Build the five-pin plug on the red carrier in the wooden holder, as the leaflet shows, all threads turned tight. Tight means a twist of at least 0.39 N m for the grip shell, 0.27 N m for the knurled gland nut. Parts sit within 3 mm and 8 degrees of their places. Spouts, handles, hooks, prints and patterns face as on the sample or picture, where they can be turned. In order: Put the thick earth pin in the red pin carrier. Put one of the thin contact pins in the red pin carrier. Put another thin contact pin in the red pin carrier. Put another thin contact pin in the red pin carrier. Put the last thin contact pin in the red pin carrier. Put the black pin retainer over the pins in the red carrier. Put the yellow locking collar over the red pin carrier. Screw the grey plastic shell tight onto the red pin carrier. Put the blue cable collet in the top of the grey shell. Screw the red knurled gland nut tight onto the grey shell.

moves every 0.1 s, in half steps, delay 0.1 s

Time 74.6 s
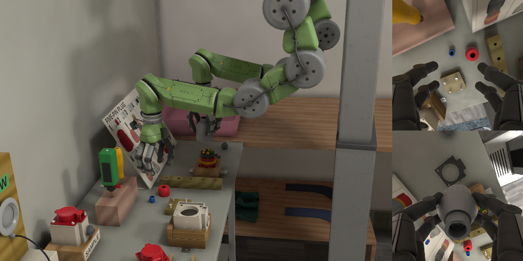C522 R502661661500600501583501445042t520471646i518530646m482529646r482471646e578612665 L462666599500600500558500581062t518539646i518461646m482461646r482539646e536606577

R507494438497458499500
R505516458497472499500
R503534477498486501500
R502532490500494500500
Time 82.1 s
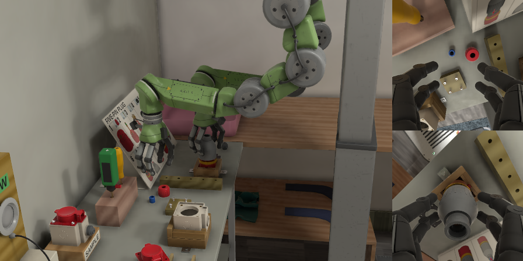C522 R503674648501600501440501420063t519460646i518540646m482540646r482460646e578620664 L462666599500600500558500581062t518539646i518461646m482461646r482539646e536605577

R503498501500394500500e503486501 Le498502501
R503498501500392500500
R502498499498392501500
R503500501500392500500
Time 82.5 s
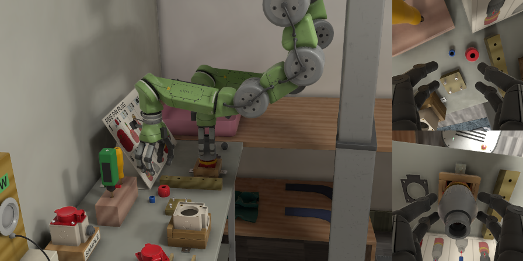C522 R503674648500600500524500403063t519460646i518540646m482540646r482460646e579618664 L462666599500600500558500581062t518539646i518461646m482461646r482539646e536606577

R500498500500392500500
R502500499500392500500
R502500499500394500500
R503498501500394500500
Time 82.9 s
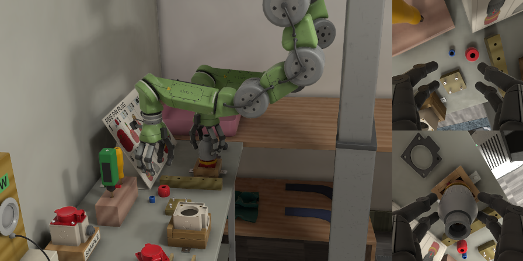C522 R503674648500600500581500441063t519460646i518540646m482540646r482460646e579616664 L462666599500600500558500581062t518539646i518461646m482461646r482539646e536606577

R503498501500394500500
R503500501500392500500
R502498499500392500500
R502498499500392500500
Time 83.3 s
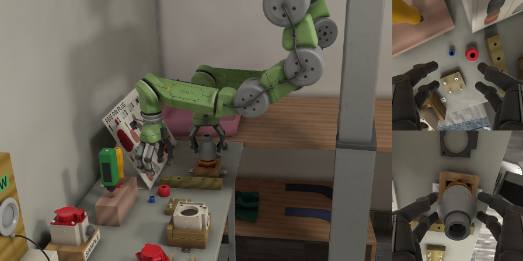C522 R503674648500600500596500526063t519460646i518540646m482540646r482460646e579614664 L462666599500600500558500581062t518539646i518461646m482461646r482539646e536606577

R502498499500392500500
R502498499500394500500
R503500501500394500500
R501500502499392498500
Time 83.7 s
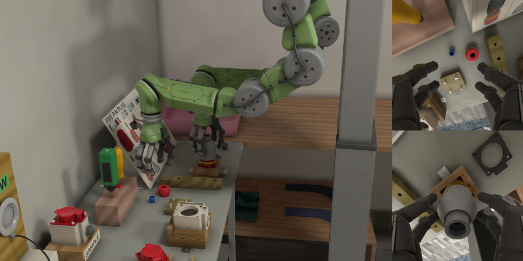C522 R504674648501600500549499587063t519460646i518540646m482540646r482460646e579612664 L462666599500600500558500581062t518539646i518461646m482461646r482539646e536606577

R500498500499392498500
R502498499498392501500
R502498499498392501500
R503498501500394500500
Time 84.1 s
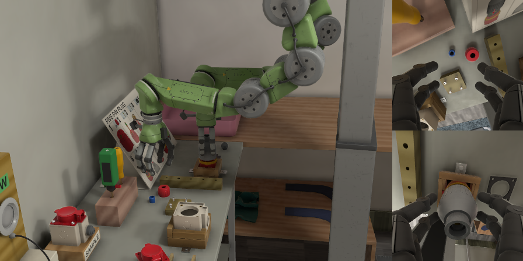C522 R503674648501600500471500596063t519460646i518540646m482540646r482460646e578610664 L462666599500600500558500581062t518539646i518461646m482461646r482539646e536606577

R503498501500394500500
R503500501500394500500
R500498500500424500500
R502500499500466500500
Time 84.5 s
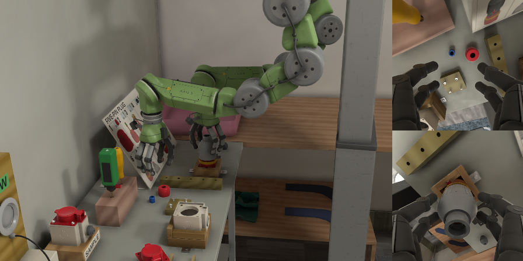C522 R503673648501600501422500562063t519460646i518540646m482540646r482460646e578608664 L462666599500600500558500581062t518539646i518461646m482461646r482539646e536606577

hold
hold
R502498499500502500500i500499500m500499500r500501500
R502498499500504500500t500506500i500493500m500493500r500507500
R503498501500506500500t500512500i500488500m500488500r500512500
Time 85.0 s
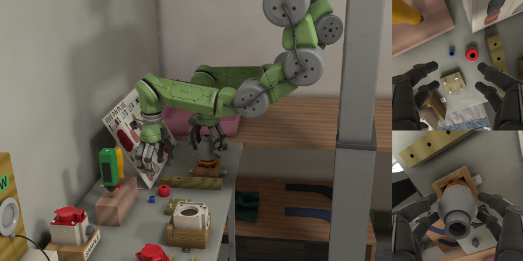C522 R503674648501600501420500560063t519460646i518540646m482540646r482461646e578608664 L462666599500600500558500581062t518539646i518461646m482461646r482539646e536606577

R503500501500514500500t500505500i500496500m500496500r500504500
R502500499500548500500t500509499i500486498m500486498r500514498
R502500499500586500500t500521494i500469490m500469490r500531490
R502500499500604500500t500534486i500453477m500452477r500547477
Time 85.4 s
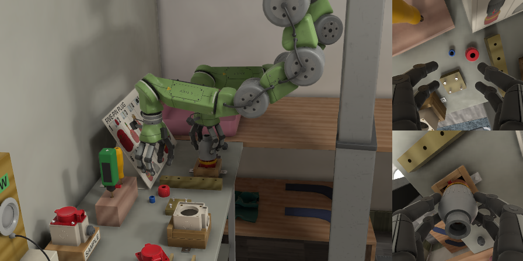C522 R503674648501600500446500584046t519469646i518531646m482531646r482470646e578609664 L462666599500600500558500581062t518539646i518461646m482461646r482539646e536606577

R503500501501608502500t500536484i500451474m500451474r500548474
R501500502501610502500i500452475m500453475
R500500500501610502500t499534485r500547475
R500500500500608500500
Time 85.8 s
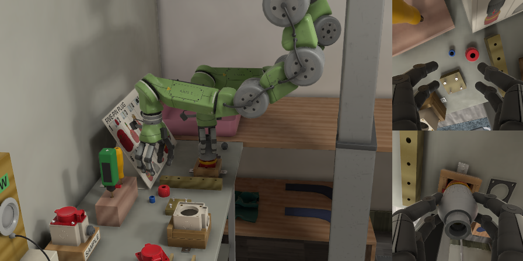C522 R503674648501600500513500599043t520471645i518530645m482529646r482471646e578612664 L462666599500600500558500581062t518539646i518461646m482461646r482539646e536606577

R503500501500608500500
R503500501501608502500
R503500501503608501500
R503500501500610500500
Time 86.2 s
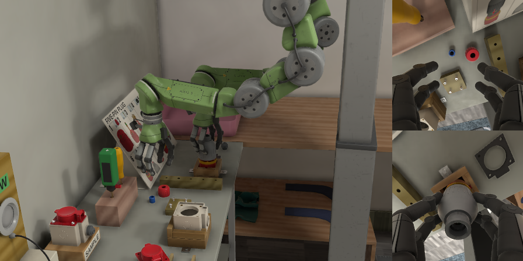C522 R503674648500600500580500560043t520471645i518530645m482529646r482471646e579614664 L462666599500600500558500581062t518539646i518461646m482461646r482539646e536606577

R503500501500610500500
R503500501500608500500
R503500501502608499500
R503500501502608499500
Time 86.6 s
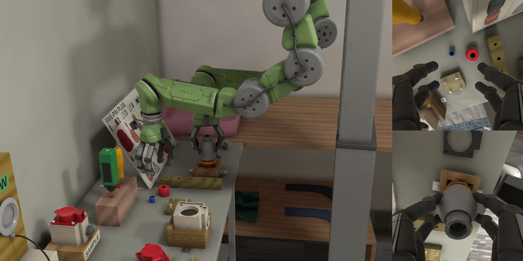C522 R503674648500600500596500473043t520471645i518530645m482529646r482471646e579616664 L462666599500600500558500581062t518539646i518461646m482461646r482539646e536606577

R503500501500608500500
R503500501500610500500
R503500501502610499500
R504500500502608499500
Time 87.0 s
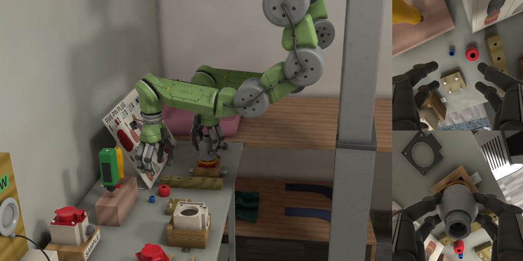C522 R503674648500600500556500417043t520471645i518530645m482529646r482471646e578618664 L462666599500600500558500581062t518539646i518461646m482461646r482539646e536606577

R504500498500608500500
R502500499500610500500
R503500501500610500500
R504500498500608500500
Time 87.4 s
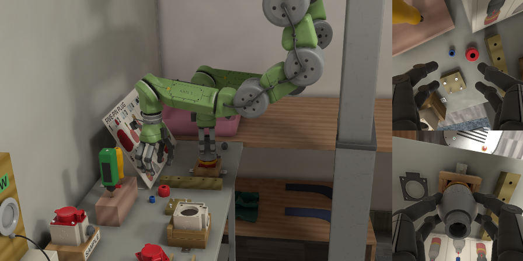C522 R503674648500600500469500405043t520471645i518530645m482529646r482471646e578619664 L462666600500600500558500581062t518539646i518461646m482461646r482539646e536606577

R504500498500608500500 L502498499
R502500499500608500500
R502500499500608500500
R503500501500608500500
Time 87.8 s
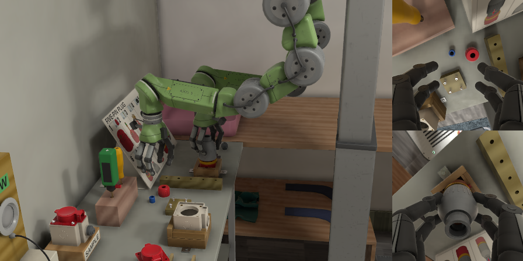C522 R503674648500600500415500447043t520471645i518530645m482529646r482471646e578621664 L462666599500600500558500581062t518539646i518461646m482461646r482539646e536606577

R503500501500610500500
R502500499500610500500
R502500499500600500500
R502500499500564500500
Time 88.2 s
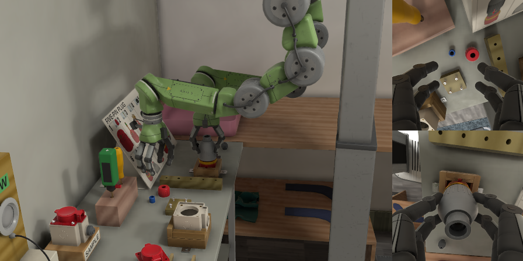C522 R503674648500600501403500524043t520471645i518530645m482529646r482471646e578622664 L462666599500600500558500581062t518539646i518461646m482461646r482539646e536606577

R503500501500524500500t498533486i501452475m501453475r501546475
Ri501452475m501453475r501546475
Ri501452475m501453475r501546475
Rt499526491i501462484m501462484r501537484
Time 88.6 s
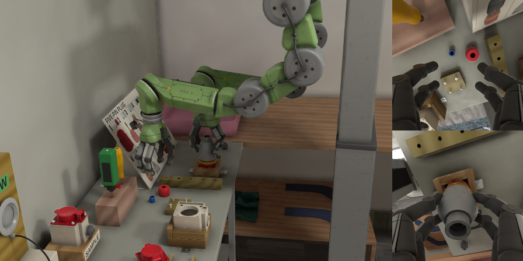C522 R503674648501600501409500542043t519471645i518530645m482530646r482471646e578622664 L462666599500600500558500581062t518539646i518461646m482461646r482539646e536606577

Rt500509498i500486497m500486497r500514497
R500500500500498500500t500499500i500500501m500500501r500500501
Rt500499500i500501500m500501500r500499500
R502500499500496500500t500499500i500501500m500501500r500499500
R502500499500492500500t500499500i500502500m500502500r500499500
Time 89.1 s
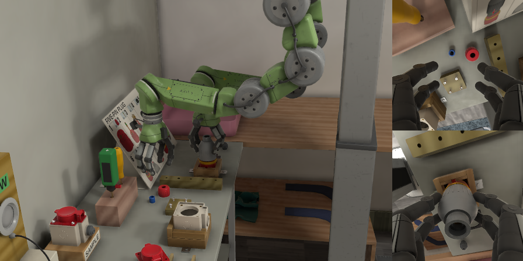C522 R503674648501600501409500541049t519468646i518533646m482532646r482469646e578622664 L462666599500600500558500581062t518539646i518461646m482461646r482539646e536606577

R503500501500482500500t500495500i500505500m500506500r500494500
R503500501500448500500t499492500i500507500m500508500r500491500
R502500499500412500500
R502498499500396500500t499497500m500503500r500496500
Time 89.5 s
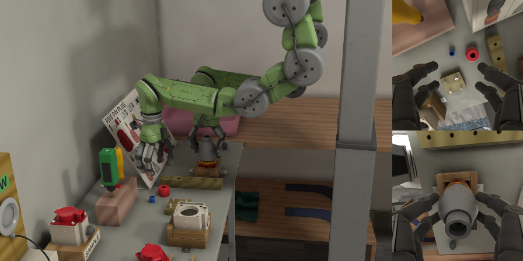C522 R503675648500600501400501495062t519460646i518539646m482539646r482461646e578621664 L462666599500600500558500581062t518539646i518461646m482461646r482539646e536606577

R502498499499394498500t500500501
R500498500499392498500
R503500501500392500500
R503498501498392501500
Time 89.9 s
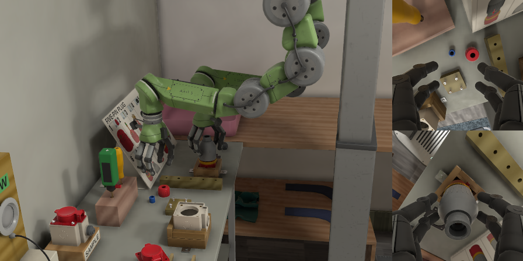C522 R503674648500600501434501425063t519461647i518540646m482539646r482460646e578620664 L462666599500600500558500581062t518539646i518461646m482461646r482539646e536606577

R502498499500392500500
R503500501500394500500i500500501
R502498499500394500500
R500498500500392500500
